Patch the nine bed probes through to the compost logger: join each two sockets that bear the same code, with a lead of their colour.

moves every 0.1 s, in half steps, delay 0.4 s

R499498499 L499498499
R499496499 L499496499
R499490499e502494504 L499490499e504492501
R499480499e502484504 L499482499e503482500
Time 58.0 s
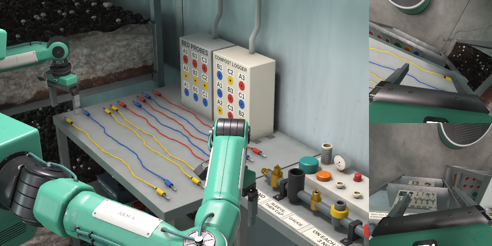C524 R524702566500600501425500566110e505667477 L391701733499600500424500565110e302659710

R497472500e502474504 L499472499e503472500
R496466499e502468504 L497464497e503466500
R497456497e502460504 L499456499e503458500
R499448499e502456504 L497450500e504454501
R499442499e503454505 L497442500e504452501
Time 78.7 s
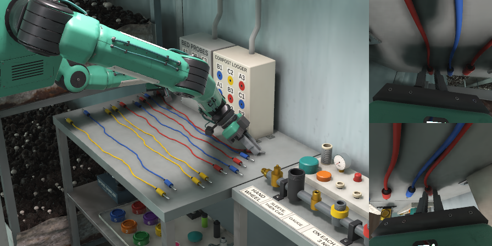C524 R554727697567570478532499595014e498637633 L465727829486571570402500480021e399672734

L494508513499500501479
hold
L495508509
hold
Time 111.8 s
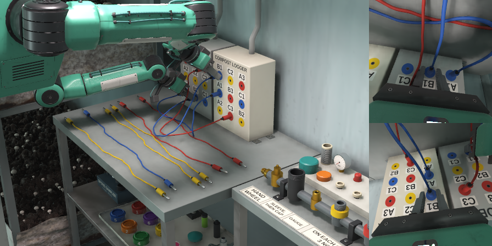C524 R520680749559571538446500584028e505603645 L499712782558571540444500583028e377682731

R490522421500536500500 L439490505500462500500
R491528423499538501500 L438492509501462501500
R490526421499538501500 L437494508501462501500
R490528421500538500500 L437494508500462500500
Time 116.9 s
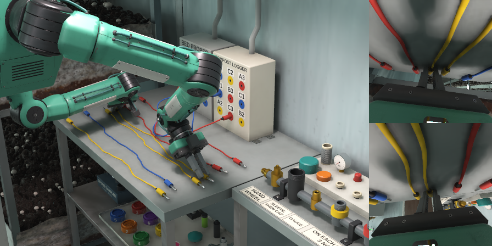C524 R509727659545570445578500563012e507631620 L426727792467570563412500453013e369689701

R506452514501480501500 L508472500500514500500
R508436524501474499500 L513458501500522500500
R506440532500472500500 L514454499500526500500e478504510
R504446544500470500500 L520454499500528500500e480502514
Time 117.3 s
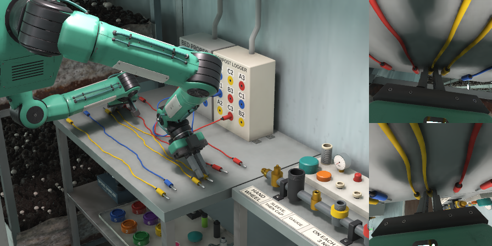C524 R509727659545570445577500563012e507630620 L426727792467570563411500454013e368689701

R500454554500468500500 L524462500500528500500
R499460561500466500500 L528468498500528500500
R498462568500464500500 L530470497500528500500
R497464572500462500500 L534470495500530500500
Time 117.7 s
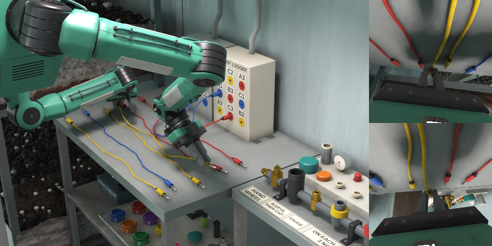C524 R511715664554571455564500577013e510621621 L429719792478570567405500469013e364690702

R496466574501462499500 L537472495500532500500
R493468577501462499500 L541472493500534500500
R494468578500462500500 L542472495500534500500
R493468580500460500500 L544474493499534499500
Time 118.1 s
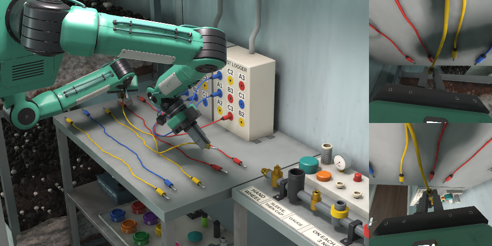C524 R511707677564571470543500590013e510614628 L435712792491571570401500488013e361690704

R493470580500462500500 L542476492499534499500
R493472580500462500500 L543474490501534499500
R495470581501462501500 L543476490501534499500e495496539
R497472578501460501500 L545476492500534500500
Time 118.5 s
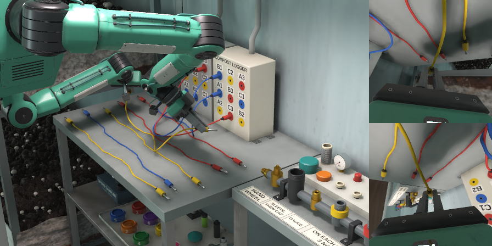C524 R511701694570571488516500599013e509607635 L444707791508571570401499513013e359690708

R499472579501460501500 L545476492500534500500
R501476574501464499500 L545478492500532500500
R504478571501466499500 L545480492499532499500
R509486567500468500500 L541482493499530499500
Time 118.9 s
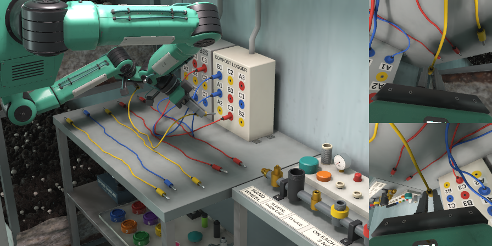C524 R510695711570571508489500599013e507602641 L453702789525571566407500536013e357690715

R519492565501468501500 L537484495500526500500
R534512555501472501500 L534490495500522500500
R544536544501478501500 L534490495500522500500
R535562526500486500500 L532492497500520500500
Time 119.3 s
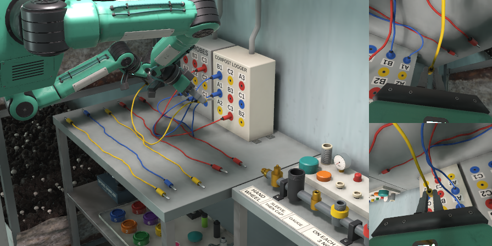C524 R510691727566571526463501593013e505598644 L463698788540571558418500557013e358688723

R518578513501492499500 L535494499500520500500
R499582510 L541498502499520499500
R487572515 L541502505500520500500
R477550525 L539502505501520499500
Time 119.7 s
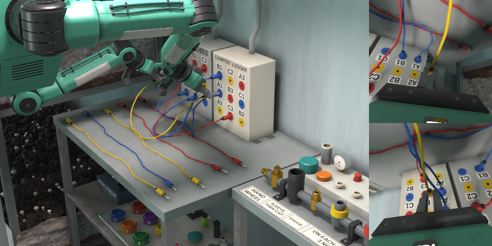C524 R518695738560571537447500585013e504602646 L470696788549571551429500570013e360686729

R473530530 L533502502500516500500
R481510521 L518500500500510500500
hold
R500498497
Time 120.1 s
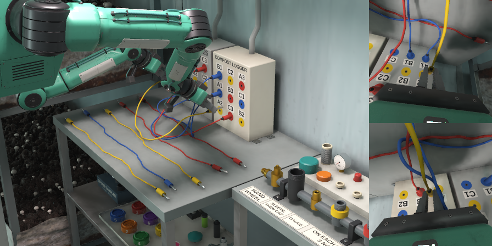C524 R518711742559571539445500584013e498614651 L479697789556571543439499579013e363684735

L500496497
hold
hold
R500498500 L507498501
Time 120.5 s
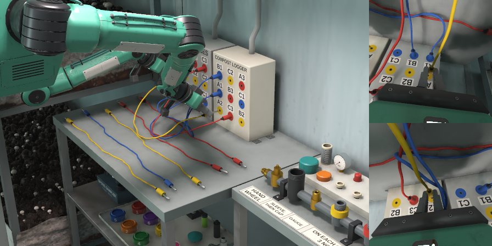C524 R515714746559571539445500584013e496616653 L482697789558571539444500583013e365683737

R504498501 L516498506
R513498506 L522498512
R519498512 L523500513
R513496509 L515498508
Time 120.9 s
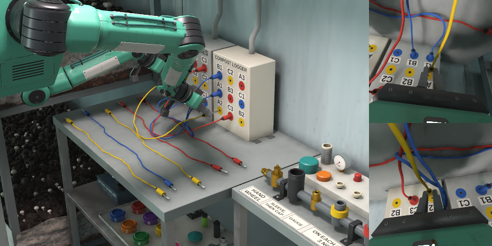C524 R515714746559571539445500584013e496616653 L482697789558571540444500583013e365683737

hold
L500498497
hold
R503498500 L501498499
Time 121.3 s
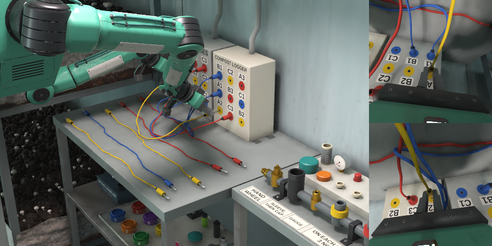C524 R518714748559570539445500584009e495617654 L487697792558571540444499583013e370681738

R513498506 L512498505
R525500514 L522496514
R532500521 L531498520
R538500523500500500500 L532498521
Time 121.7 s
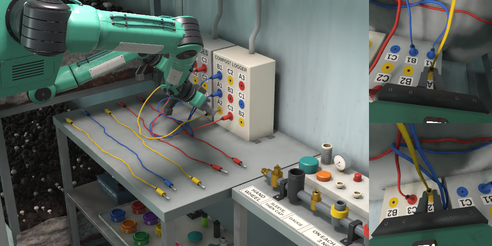C524 R518714748559571539445500584014e495617654 L487697792558571540444499583013e370681738

R540500525 L532500521
R542502525 L529500518
R535502521 L527500518
hold
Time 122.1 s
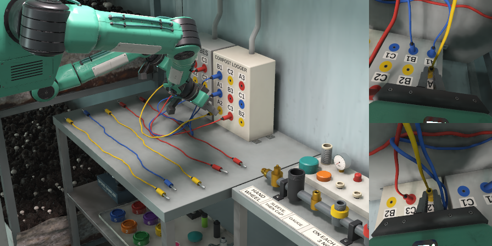C524 R521714749558572538445500584014e493618656 L490697794558572539444499583013e375679740

hold
R513500506 L512498508
R499500499 L500498500
R496498496 L499498499
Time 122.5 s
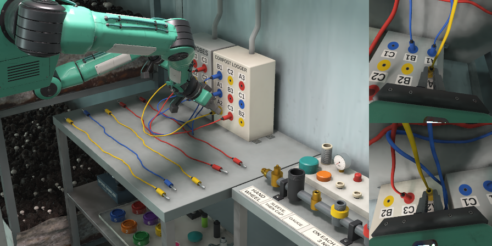C524 R523714751559572537446501584014e491619657 L491697795557572539444499583013e376679741

hold
hold
R497500497500500500510
R497500497500500500515
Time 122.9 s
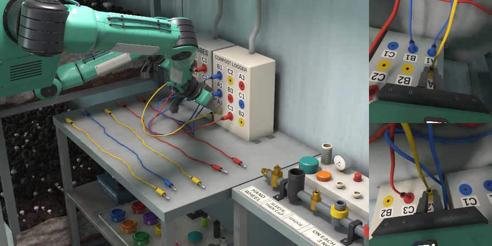C524 R523714751559571538445501584014e493618656 L491697795557572539444499583013e374680740

hold
R497498497 L500496500
R491498492
R485496487
